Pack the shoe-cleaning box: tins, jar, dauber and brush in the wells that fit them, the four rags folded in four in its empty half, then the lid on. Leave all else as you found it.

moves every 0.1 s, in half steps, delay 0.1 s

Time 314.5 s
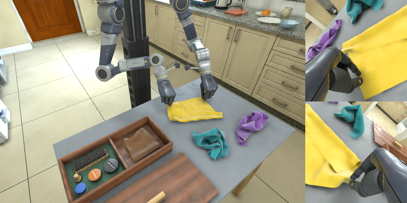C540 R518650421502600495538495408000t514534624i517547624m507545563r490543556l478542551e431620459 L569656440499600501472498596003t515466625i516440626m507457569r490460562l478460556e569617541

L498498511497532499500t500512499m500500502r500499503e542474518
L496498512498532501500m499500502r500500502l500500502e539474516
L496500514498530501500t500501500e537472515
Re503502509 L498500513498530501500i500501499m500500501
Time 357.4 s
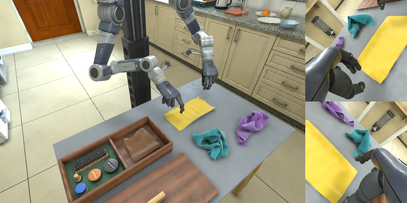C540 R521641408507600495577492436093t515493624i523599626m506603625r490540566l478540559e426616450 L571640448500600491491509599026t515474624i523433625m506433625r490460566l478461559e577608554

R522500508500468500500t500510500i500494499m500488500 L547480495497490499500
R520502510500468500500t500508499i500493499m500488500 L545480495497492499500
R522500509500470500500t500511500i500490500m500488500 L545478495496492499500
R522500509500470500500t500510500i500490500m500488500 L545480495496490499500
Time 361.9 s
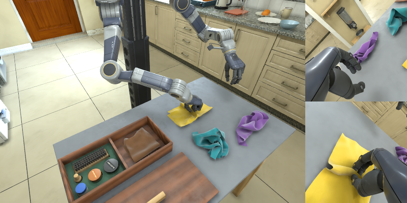C540 R547660417502600501586498552000t517546619i523561624m506559623r490540559l479540554e451598419 L599627440505598483471517594026t515474624i523433625m506433625r490460566l478461559e587603549

Rt500505499i499492498m500494498l500501498
Rt501506498i499491498
Rt501507498m500494498r499501499l500501499
Rl500501499
Rm500494497r500502499
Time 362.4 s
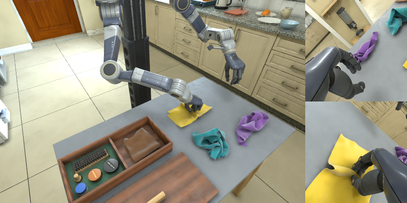C540 R547659417502600501586498552000t516545620i523559625m506558624r490541556l478542551e451598419 L599627440505598483471517594026t515474624i523433625m506433625r490460566l478461559e587603549

Rt501508497i499491497m500493497
hold
hold
hold
Ri498491497
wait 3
R496498499
R496488501e499490490
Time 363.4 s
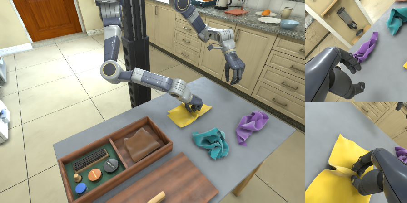C540 R547659418502600501586498552000t516545620i523559625m506557624r490543556l478542551e451598419 L599627440505598483471517594026t515474624i523433625m506433625r490460566l478461559e587603549

R496478501m499493497
R496474501t501509497i499491497
R499474503
R499474503
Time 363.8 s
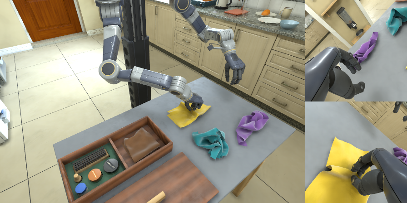C540 R546655417501600501586499552000t516545621i524558625m506556624r490543556l478542551e450596417 L599627440505598483471517594026t515474624i523433625m506433625r490460566l478461559e587603549

R498474501t501510496i498491497m500493497
R500474500
R498464501501500497500
R497452499m500492497
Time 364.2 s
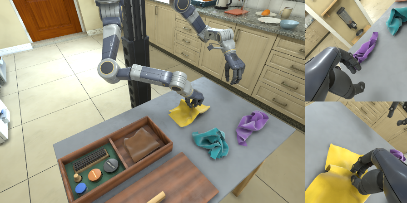C540 R547650417501600501586499552000t516545621i524557625m506556624r490543556l478542551e450595416 L599627440505598483471517594026t515474624i523433625m506433625r490460566l478461559e587603549

R497448497i498491497e497476484
R497448497502500499500
R497448497t501512496i498490497
R497448497501500497500
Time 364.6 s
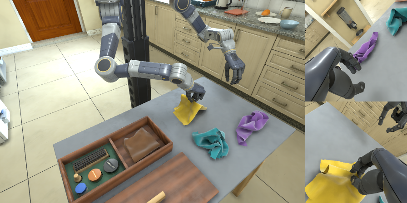C540 R546639417502600501586497552000t516544622i524557625m507555625r490543556l478542551e449591413 L599627440505598483471517594026t515474624i523433625m506433625r490460566l478461559e587603549

R497448499m499492496
R497448499t501513495i498489496m499491496
R497448497501500497500e501474485
R497452497
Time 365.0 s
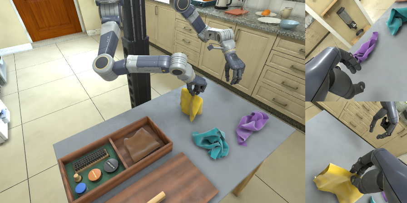C540 R546626416504600502586496552000t516545622i524557626m506555625r490543556l478542551e448585410 L599627440505598483471517594026t515474624i523433625m506433625r490460566l478461559e587603549

R497470499i497489496
Rm499491495
hold
Rt502514494
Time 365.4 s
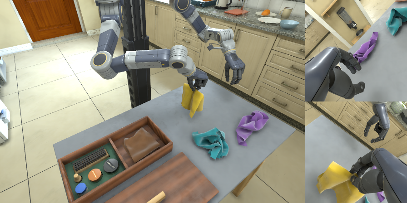C540 R546621415505600502585495552000t515545622i524556626m506555625r490543556l478542551e448584409 L599627440505598483471517594026t515474624i523433625m506433625r490460566l478461559e587603549

hold
hold
hold
hold
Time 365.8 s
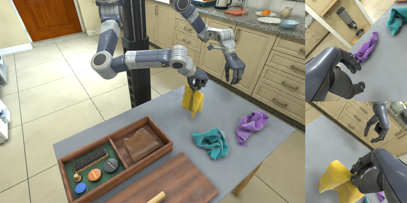C540 R546621415505600503585495552000t515545622i524556626m505555625r490543556l478542551e448584409 L599627440505598483471517594026t515474624i523433625m506433625r490460566l478461559e587603549

hold
hold
hold
hold
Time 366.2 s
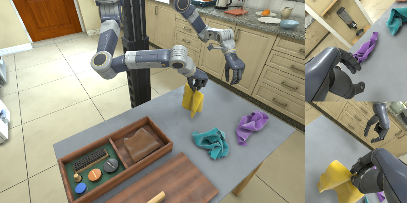C540 R546621415505600503585495552000t515545622i524556626m505555625r490543556l478542551e448584409 L599627440505598483471517594026t515474624i523433625m506433625r490460566l478461559e587603549

hold
hold
R477502482499498498500
R457506462497496499500
R450508453497496499500
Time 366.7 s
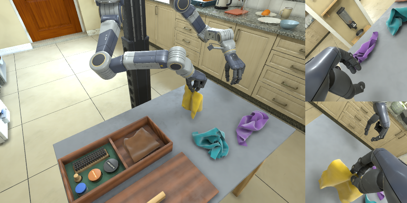C540 R543622412505600502585495552000t515545622i524556626m505555625r490543556l478542551e446584409 L600627440505598483471517594026t515474624i523433625m506433625r490460566l478461559e587603549

R451508455497496499500
R453508455497494497500e472500503
R453508455497494497500e473496501
R454508457497496499500
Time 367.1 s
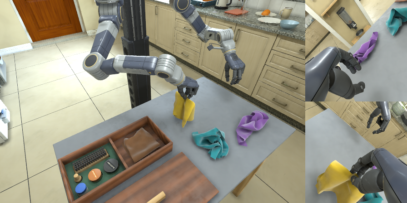C540 R531624400507600500582494556000t515545622i524556626m505555625r490543556l478542551e437585411 L599627440505598483471517594026t515474624i523433625m506433625r490460566l478461559e587603549

R452508457496496499500
R454508457496496499500
R454508458497496499500
R454506465497498497500e479498505
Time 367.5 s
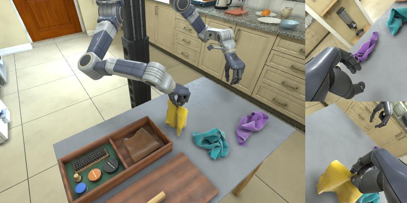C540 R523626392508600498581495559000t515545622i524556626m505555625r490543556l478542551e434585412 L599627440505598483471517594026t515474624i523433625m506433625r490460566l478461559e587603549

R456506469497500497500e477498506
R456508470499500496500e479500507
R457508472499500496500
R458508474497500497500
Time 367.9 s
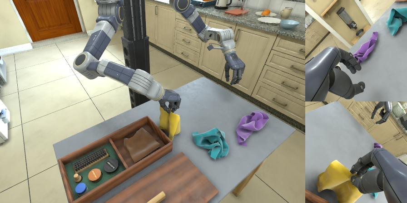C540 R513628384511599496580493559000t515545622i524556626m505555625r490543556l478542551e428586413 L599627440505598483471517594026t515474624i523433625m506433625r490460566l478461559e587603549

R458508474497500497500
R458508476496500495500
R458508476
R461510477499502496500
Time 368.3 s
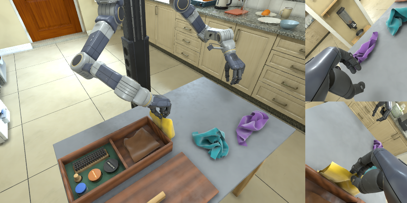C540 R503630377515599494580492559000t515545622i524556626m505555625r490543556l478542551e423587416 L599627440505598483471517594026t515474624i523433625m506433625r490460566l478461559e587603549

R465512478e489498504
R466514480499502498500e490496501
R466514480499502496500e492498503
R466514482
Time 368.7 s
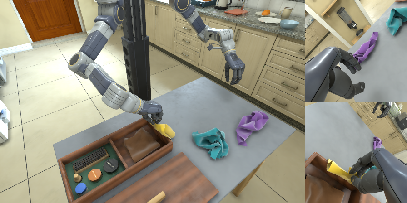C540 R496633373517598493581490558000t515545622i524556626m505555625r490543556l478542551e421587417 L599627440505598483471517594026t515474624i523433625m506433625r490460566l478461559e587603549

R466514482499500498500
R466514482499500496500
R468514481499502496500
R471514484
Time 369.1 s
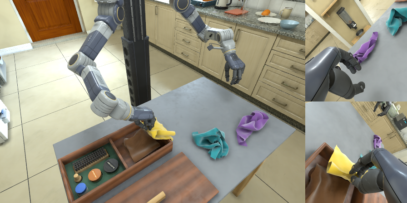C540 R489636368520598493581488558000t515545622i524556626m505555625r490543556l478542551e420588418 L599627440505598483471517594026t515474624i523433625m506433625r490460566l478461559e587603549

R475512487
R485506492
hold
hold
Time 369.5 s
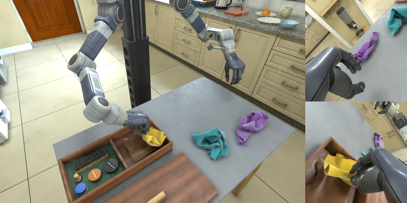C540 R484639365520598493581488557000t515545622i524556626m505555625r490543556l478542551e420588418 L599627440505598483471517594026t515474624i523433625m506433625r490460566l478461559e587603549

hold
R499500503499500498500
hold
hold
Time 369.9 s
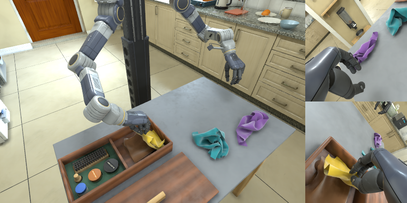C540 R484639365521598492581487557000t515545622i524556626m505555625r490543556l478542551e420588418 L599627440505598483471517594026t515474624i523433625m506433625r490460566l478461559e587603549

hold
R491504497500502500500
R482512491
R479516488499502498500
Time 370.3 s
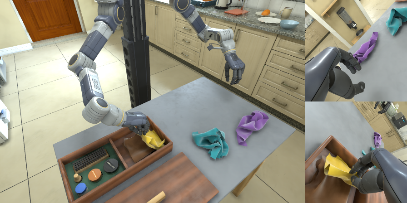C540 R483640364521598492582487556000t515545622i524556626m505555625r490543556l478542551e420588418 L599627440505598483471517594026t515474624i523433625m506433625r490460566l478461559e587603549

R479514488
R478514491499500498500
R478514491
R480516490
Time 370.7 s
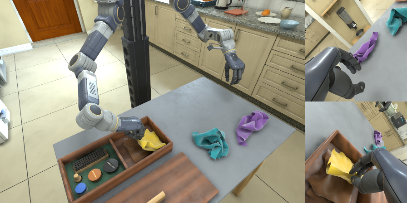C540 R478643362522597492582486556000t515545622i524556626m505555625r490543556l478542551e421588418 L599627440505598483471517594026t515474624i523433625m506433625r490460566l478461559e587603549

R482514491498502501500
R485514492497502499500
R485516492
R485516492
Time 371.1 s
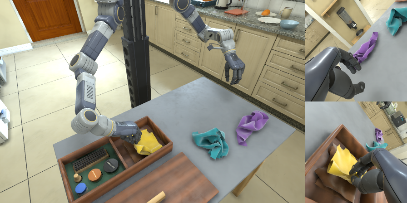C540 R475647359523597491582486555000t515545622i524556626m505555625r490543556l478542551e422588417 L599627440505598483471517594026t515474624i523433625m506433625r490460566l478461559e587603549

R485512494498500501500
R491506499
R496502501
hold
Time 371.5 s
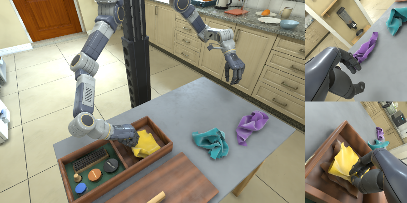C540 R472650358523597490582486556000t515545622i524556626m505555625r490543556l478542551e423587416 L599627440505598483471517594026t515474624i523433625m506433625r490460566l478461559e587603549

hold
R496502501
R492506501498500501500
R489508499
R489508499497500499500
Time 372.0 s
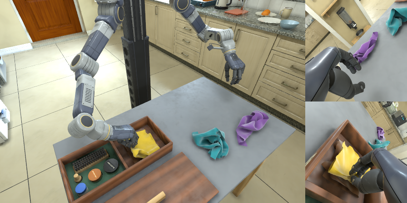C540 R471651357522597490582487556000t515545622i524556626m505555625r490543556l478542551e423588416 L599627440505598483471517594026t515474624i523433625m506433625r490460566l478461559e587603549

R491508499497500499500
R492508501498500501500
R494502502498500501500
hold
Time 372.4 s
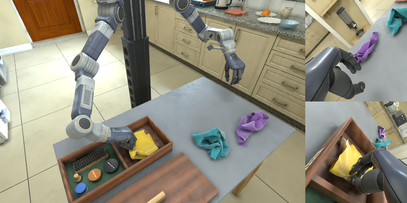C540 R469653357523597488582487556000t515545622i524556626m505555625r490543556l478542551e423588416 L599627440505598483471517594026t515474624i523433625m506433625r490460566l478461559e587603549

hold
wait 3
R501498504
hold
hold
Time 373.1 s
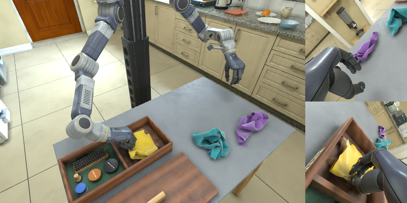C540 R469653357523597488582488556000t515545622i524556626m505555625r490543556l478542551e423588417 L599627440505598483471517594026t515474624i523433625m506433625r490460566l478461559e587603549

hold
Rt502511495i498491496m500493496
Rt501500499i499498498m501500498r499499502l501498502
Rt500487502i500507500m501508500r500498505l500499504
Rt500483502i500510500m501511500r500498509l500498505
Rt500484502
Rt500493500l500500502
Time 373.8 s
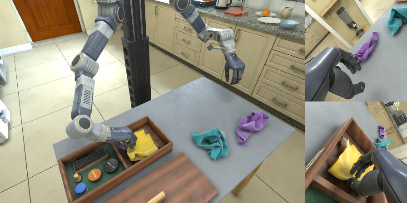C540 R469653357523597488582488556018t515531624i524564625m506564625r490540563l478540556e423588417 L599627440505598483471517594026t515474624i523433625m506433625r490460566l478461559e587603549

Rt500498500r500500502l501500502
hold
Rl500500502
Rl500500502
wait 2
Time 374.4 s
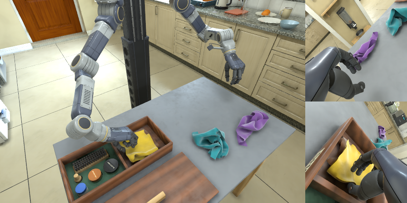C540 R469653357523597488582488556025t515527624i524567625m506567625r490540566l479539560e423588417 L599627440505598483471517594026t515474624i523433625m506433625r490460566l478461559e587603549

R499486503e492492496
R499474503
R499470503
R501470504
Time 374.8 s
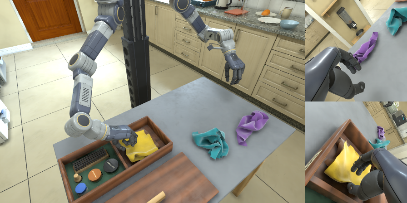C540 R469649357523597488582488556025t515527624i524567625m506567625r490540566l479539560e420587417 L599627440505598483471517594026t515474624i523433625m506433625r490460566l478461559e587603549

R501470504
R504470505500502500500
R509466508501514502500
R512464511501526504500
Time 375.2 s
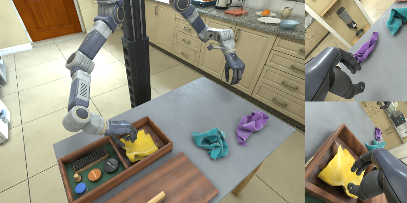C540 R470642357521597487585488552025t515527624i524567625m506567625r490540566l479539560e417587419 L599627440505598483471517594026t515474624i523433625m506433625r490460566l478461559e587603549

R515464512504532505500e467508526
R517462513504532505500e470504523
R520460514503532503500e474504522
R519464513503530503500
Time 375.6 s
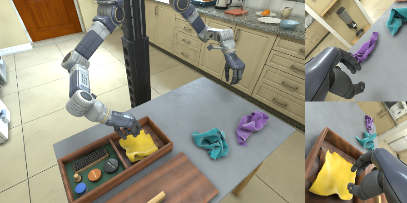C540 R473635359515598485594491533025t515527624i524567625m506567625r490540566l479539560e411588423 L599627440505598483471517594026t515474624i523433625m506433625r490460566l478461559e587603549

R511478509501520502500
hold
hold
hold
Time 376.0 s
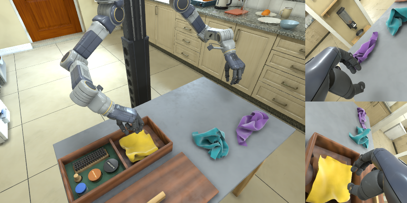C540 R475631361512598484597492521025t515527624i524567625m506567625r490540566l479539560e408589426 L599627440505598483471517594026t515474624i523433625m506433625r490460566l478461559e587603549

hold
R523498511502512499500t500497500i500503500m500503500
R547498520504526499500
R554500524504532499500
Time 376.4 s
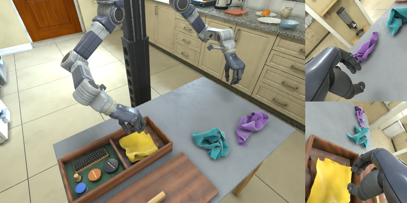C540 R480631363511598485599491511029t515525624i524569625m506569625r490540566l479539560e408591428 L599627440505598483471517594026t515474624i523433625m506433625r490460566l478461559e587603549

R552500523503532497500
R552500523503532497500e503514509
R554500522504532499500
R554500522504532499500
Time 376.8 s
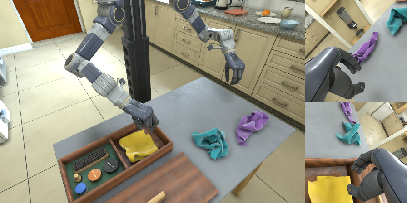C540 R491632367509599485599490489030t515524624i524569625m506569625r490540566l479539560e409594430 L599627440505598483471517594026t515474624i523433625m506433625r490460566l478461559e587603549

R554500522503532497500
R554500522503532497500
R552500523504532499500
R552500523504532499500
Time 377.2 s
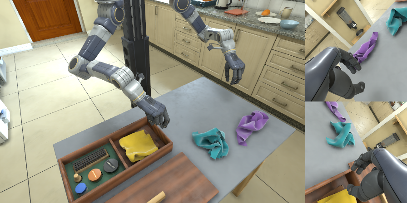C540 R504632372506599487592489462030t515524624i524569625m506569625r490540566l479539560e414598430 L599627440505598483471517594026t515474624i523433625m506433625r490460566l478461559e587603549

R554500522504532499500
R551502521502532499500
R549504519502532499500
R547506516501532497500
